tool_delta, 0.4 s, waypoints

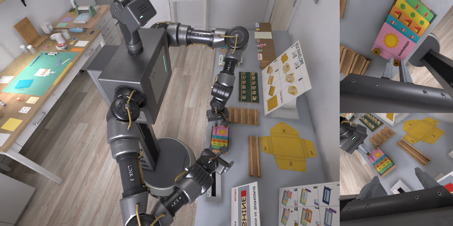R 140 849 382, 48 71 52, 73 1 -68, 98. L 160 946 627, 0 100 0, -99 0 -12, 17. Base. Camera 1018, -9 79 61, 99 12 0

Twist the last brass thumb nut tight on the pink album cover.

R500500500 L500500500500500604493 B500500500
